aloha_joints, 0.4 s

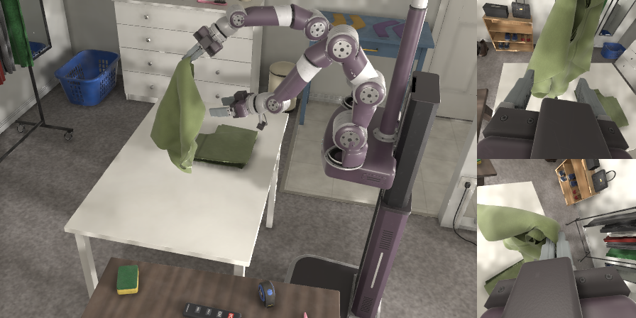R joints -28 37 4 48 -2 42 -63, 647 125 567, 67 34 -66, 73 -11 68, 7. L joints 7 -11 36 124 157 41 -168, 504 188 445, 93 -14 -34, -15 -99 0, 75. Torso joints 810. Base. Camera 26 1530 1264, 23 -77 -59, -95 -31 3
[0.129, -0.190, 0.631, 2.167, 2.734, 0.718, -2.929, 0.80, -0.497, 0.639, 0.078, 0.840, -0.027, 0.733, -1.095, 0.08, 0.810, 0.000, 0.000, 0.000]

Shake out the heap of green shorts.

[0.054, -0.296, 0.837, 1.959, 2.847, 0.606, -2.953, 0.77, -0.498, 0.679, -0.021, 0.893, -0.027, 0.733, -1.094, 0.05, 0.805, 0.000, 0.000, 0.000]
